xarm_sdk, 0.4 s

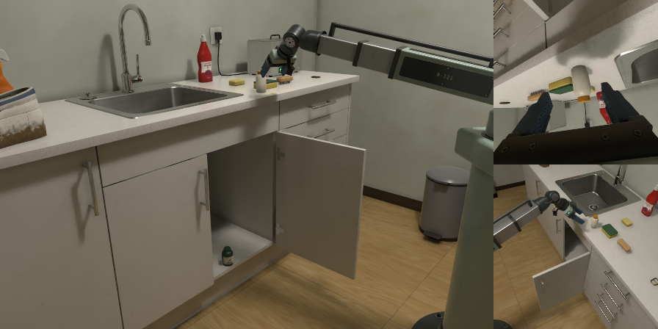R 704 -533 835, 28 -71 -65, 93 37 0, 80. Camera 859 1131 1051, -2 -94 -34, -100 3 -2
arm.set_servo_cartesian([703.6, -533.2, 835.0, 179.9, 49.4, 111.6])
arm.set_gripper_position(724)

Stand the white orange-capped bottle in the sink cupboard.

arm.set_servo_cartesian([733.7, -577.1, 834.0, 180.2, 50.1, 106.8])
